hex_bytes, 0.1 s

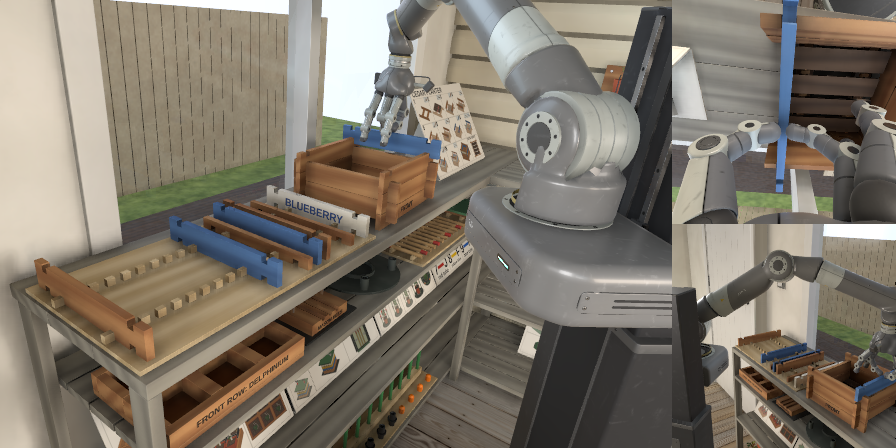R 169 272 1329, -2 100 2, -53 0 -85, 5, tips 0 -16 158, 30 96 175, 0 12 160, -30 96 175. Base. Camera 448, 2 39 92, 100 -6 0

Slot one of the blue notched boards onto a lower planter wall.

80080A8108057DD802FFF800800800800800800800800800800800800800800800
